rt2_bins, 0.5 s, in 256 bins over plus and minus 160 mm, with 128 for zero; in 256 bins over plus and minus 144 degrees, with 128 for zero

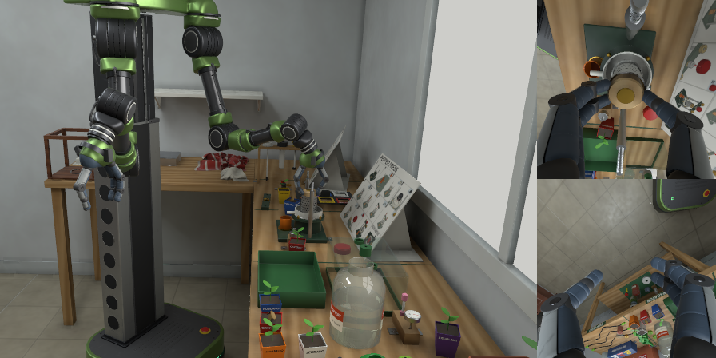R 335 -546 1074, 1 1 -100, 3 100 1, 67, tips 0 -42 145, 12 41 147, -12 42 147. L 591 164 964, -2 0 -100, 87 50 -1, 41, tips 0 29 145, 12 -29 147, -12 -28 147. Base. Camera 1224 -1329 1451, -46 85 -27, 88 48 3

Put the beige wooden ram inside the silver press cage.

0 175 177 128 128 128 135 148 128 134 128 128 123 128 128 123 128 128 128 128 128 128 128 158 128 142 131 128 116 130 128 117 130 128 128 128
